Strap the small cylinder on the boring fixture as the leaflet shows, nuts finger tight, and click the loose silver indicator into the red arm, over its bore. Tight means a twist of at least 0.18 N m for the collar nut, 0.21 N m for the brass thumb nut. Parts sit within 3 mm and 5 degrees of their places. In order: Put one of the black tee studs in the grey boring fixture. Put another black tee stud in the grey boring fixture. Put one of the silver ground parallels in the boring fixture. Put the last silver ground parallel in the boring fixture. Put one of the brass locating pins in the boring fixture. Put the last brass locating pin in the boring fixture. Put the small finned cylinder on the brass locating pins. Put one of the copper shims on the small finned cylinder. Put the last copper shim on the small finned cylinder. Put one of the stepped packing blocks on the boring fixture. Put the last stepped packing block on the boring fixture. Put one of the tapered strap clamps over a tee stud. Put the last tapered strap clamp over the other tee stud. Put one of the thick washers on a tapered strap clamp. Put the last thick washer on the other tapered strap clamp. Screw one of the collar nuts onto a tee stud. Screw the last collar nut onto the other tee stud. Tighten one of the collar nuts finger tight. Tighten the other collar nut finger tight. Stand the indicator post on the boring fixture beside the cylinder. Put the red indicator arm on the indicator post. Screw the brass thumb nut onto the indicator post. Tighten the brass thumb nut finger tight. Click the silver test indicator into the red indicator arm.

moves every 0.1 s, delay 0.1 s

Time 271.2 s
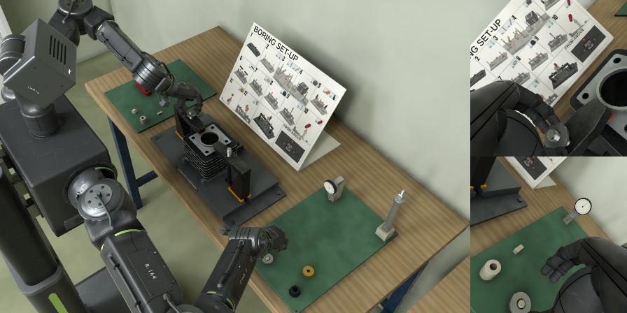C550 R526777403502600502567497574041t512512604i520567606m505566605r492533555l482533550e481710319 L471753503503600501411503454023t512480604i520444606m505445605r491465548l481466544e392693541

L499506500
hold
hold
hold
hold
hold
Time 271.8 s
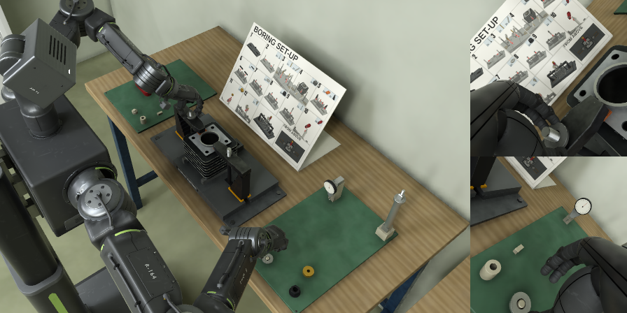C550 R526777402502600502567497574041t512512604i520567606m505566605r492533555l482533550e481710319 L471755503503600501411503454023t512480604i520444606m505445605r491465548l481466544e392694541

hold
L499500500
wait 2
R500507500 Lt501495499i500503499m500501500
R500515500e510495506 L499500500500499500500t500499500i500501500m500501500
R500524500e514494509 Lt500501500i500499500m500499500
R499529500t500503500i500496500m500497500e517494511 Lt500502500i500499500m500498500
R499528500t500505500i500494500m500495500 Lt500502500i500498500m500497500
R499524500i500494499m500495500 Lt500503500i500497500m500497500
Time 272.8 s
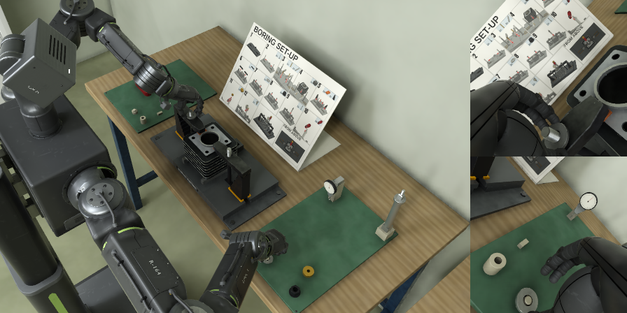C550 R527785402502600502567498574039t513513604i520565606m505565605r492533555l482533550e486709322 L471755503503600501412503453026t511481604i520443606m505443605r491465548l481466544e393694541

R499515500t500504500i500493499m500495500 Lt501506500i500493500m500494500r500500502l500500501
Rt500504500i500494500m500495500 L498499500t501506500r500502503l500501503
Rt500504500m500495500 L498494500t501504500m500496500r500501505
Rt500504500i500495500m500495500 L498488500t501500500m500498500
R499500500t500499500i500499500m500495500 L499479500r500500503l501500501
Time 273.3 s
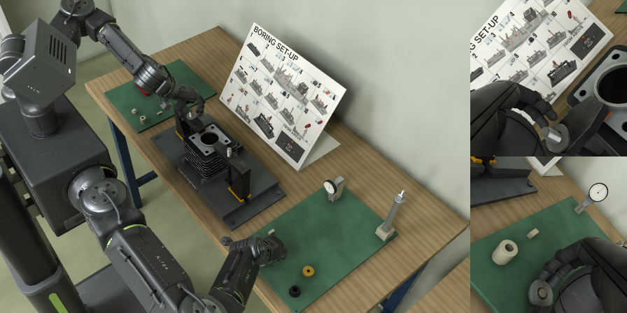C550 R527790403501600502567498574025t513519604i520557606m505557606r492533555l482533550e488709323 L471754503503600501412503453039t512487604i520436606m505437605r491466552l481467547e392694541

Rt500501500i499498500m500499500 L499474500t500498500l501500501
Rt501506499i499496499m500498499l500500499 L499473500r500500502l501500501
R499499500t501510498r500500498l500500498 L499475500l500500501e496485498
R499495500m500498499 L498483500l500500501
R499491500t501509498i499495499m500497499r500500497l501500498 Ll500500501
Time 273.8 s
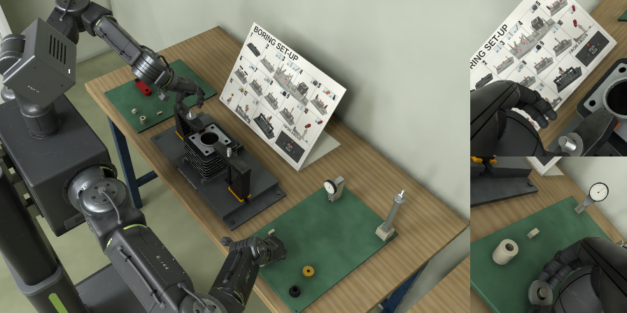C550 R527790402501600502567498574023t513520604i520555606m505555605r492533554l482533549e488709323 L471745503503600501412503453037t513485604i520436606m505436605r491466555l482467548e391689540

R499485500l501500498 Ll500500501
R498481500r500500498
R498480501 Ll501500501
R498483500t500508499r500500498l500500498
R499489500
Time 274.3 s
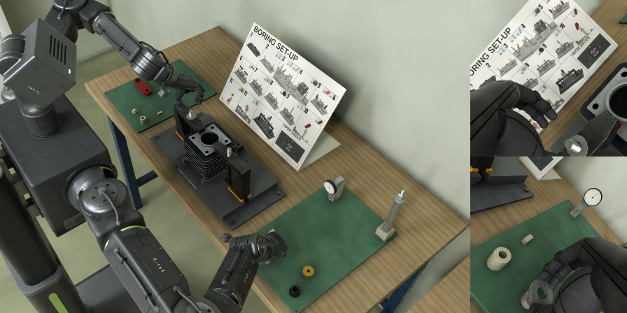C550 R527784403502600502567497574022t513520604i520556606m505555605r492533552l483533546e485708321 L471744503503600501412503453037t513485604i520436606m505436605r491466555l482467549e391688540

R499494500
hold
Rt501508498r500501499l500501499
hold
hold
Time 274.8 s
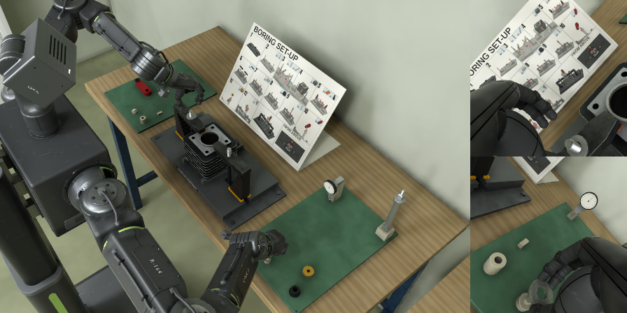C550 R527782403502600502567497574022t512520604i520555606m505555605r492534549l482534544e484708321 L471744503503600501412503453037t513485604i520436606m505436605r491466555l482467550e391688540

R498492503 L496502507i500501500
R496483506501500500500r499501499l500501500 L493505516
R493468514 L487510532499501500500
R489456522 L481514547
R485449533 L476518559500501501500e450517507
